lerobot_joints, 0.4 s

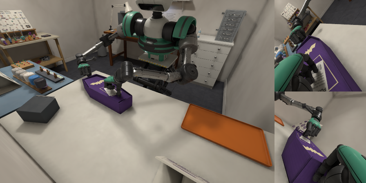R joints 24 61 -27 91 144 -52 -93, 511 -221 830, 27 61 -74, 29 68 67, 0, tips 8 42 123, 20 37 120, 6 44 68, -10 41 61, -21 40 55. L joints 64 26 -47 81 90 -83 -67, 534 31 850, 7 -13 -99, 27 96 -11, 29, tips 16 -16 107, 16 -77 107, 6 -44 75, -10 -40 66, -22 -39 60. Torso joints 197. Base. Camera 917 463 1272, -66 -47 -59, -60 80 3
{"right_j1.pos": 24.4, "right_j2.pos": 61.1, "right_j3.pos": -26.6, "right_j4.pos": 91.5, "right_j5.pos": 144.3, "right_j6.pos": -51.9, "right_j7.pos": -92.8, "right_grip.pos": 0, "right_thumb_x.pos": 7.6, "right_thumb_y.pos": 42.5, "right_thumb_z.pos": 122.7, "right_index_x.pos": 19.5, "right_index_y.pos": 36.6, "right_index_z.pos": 119.8, "right_middle_x.pos": 6.2, "right_middle_y.pos": 43.7, "right_middle_z.pos": 68.3, "right_ring_x.pos": -9.7, "right_ring_y.pos": 41.3, "right_ring_z.pos": 60.7, "right_little_x.pos": -21.1, "right_little_y.pos": 39.9, "right_little_z.pos": 54.9, "left_j1.pos": 63.5, "left_j2.pos": 25.6, "left_j3.pos": -46.8, "left_j4.pos": 80.8, "left_j5.pos": 89.7, "left_j6.pos": -82.8, "left_j7.pos": -67.4, "left_grip.pos": 31, "left_thumb_x.pos": 16.5, "left_thumb_y.pos": -15.8, "left_thumb_z.pos": 107.1, "left_index_x.pos": 16.1, "left_index_y.pos": -76.7, "left_index_z.pos": 107.5, "left_middle_x.pos": 6.1, "left_middle_y.pos": -43.7, "left_middle_z.pos": 74.6, "left_ring_x.pos": -9.8, "left_ring_y.pos": -40.1, "left_ring_z.pos": 65.8, "left_little_x.pos": -21.6, "left_little_y.pos": -39.0, "left_little_z.pos": 59.8, "t1.pos": 196.8, "forward.pos": 0.0, "left.pos": 0.0, "turn_left.pos": 0.0}

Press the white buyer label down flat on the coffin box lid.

{"right_j1.pos": 24.9, "right_j2.pos": 60.2, "right_j3.pos": -27.2, "right_j4.pos": 91.2, "right_j5.pos": 144.0, "right_j6.pos": -51.8, "right_j7.pos": -92.7, "right_grip.pos": 0, "right_thumb_x.pos": 14.3, "right_thumb_y.pos": 49.1, "right_thumb_z.pos": 121.4, "right_index_x.pos": 19.6, "right_index_y.pos": 41.0, "right_index_z.pos": 122.7, "right_middle_x.pos": 6.1, "right_middle_y.pos": 43.7, "right_middle_z.pos": 68.3, "right_ring_x.pos": -9.9, "right_ring_y.pos": 41.1, "right_ring_z.pos": 61.0, "right_little_x.pos": -21.4, "right_little_y.pos": 39.9, "right_little_z.pos": 55.6, "left_j1.pos": 61.8, "left_j2.pos": 24.7, "left_j3.pos": -44.9, "left_j4.pos": 79.1, "left_j5.pos": 93.2, "left_j6.pos": -82.1, "left_j7.pos": -70.5, "left_grip.pos": 15, "left_thumb_x.pos": 14.3, "left_thumb_y.pos": -22.4, "left_thumb_z.pos": 104.1, "left_index_x.pos": 16.0, "left_index_y.pos": -76.9, "left_index_z.pos": 107.5, "left_middle_x.pos": 6.3, "left_middle_y.pos": -43.7, "left_middle_z.pos": 74.1, "left_ring_x.pos": -9.9, "left_ring_y.pos": -40.0, "left_ring_z.pos": 66.3, "left_little_x.pos": -21.2, "left_little_y.pos": -39.1, "left_little_z.pos": 59.4, "t1.pos": 196.4, "forward.pos": 0.1, "left.pos": 0.0, "turn_left.pos": 0.0}
